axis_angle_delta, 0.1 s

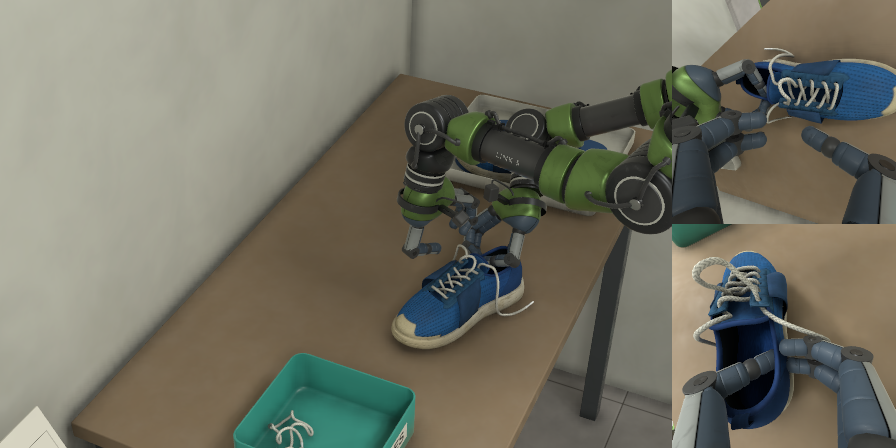R 484 18 55, 38 56 -74, 83 -56 1, 0, tips 0 -11 128, 12 4 128, -12 8 131. L 511 83 138, -21 -40 -89, 42 79 -45, 33, tips 0 26 129, 12 -25 131, -12 -24 131. Base. Camera 23 1438 1213, 37 -72 -59, -89 -45 -1

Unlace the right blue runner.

right position: -0.2 -0.3 -0.8; rotation: -0.22 0.66 -0.72 0.4; gripper: 0.0; thumb: 0.0 1.6 -1.0; index: 0.0 -0.9 -0.4; middle: 0.0 -1.4 -0.9
left position: -0.4 -0.2 -1.0; rotation: 0.56 0.72 -0.42 6.8; gripper: 2.2; thumb: 0.0 -0.6 0.1; index: 0.0 0.5 0.0; middle: 0.0 0.5 0.0
base: 0.0 0.0 0.0
